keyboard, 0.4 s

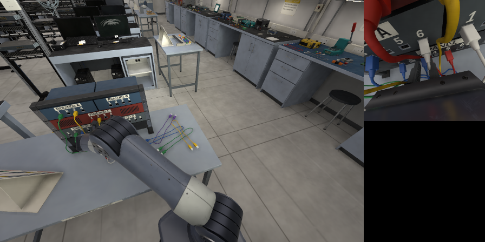R -471 659 518, -23 71 67, 94 0 33, 21. Base. Head -20 45. Camera 753, 0 71 71, 100 0 0

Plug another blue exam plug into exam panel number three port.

> d6 r15 s18 z4
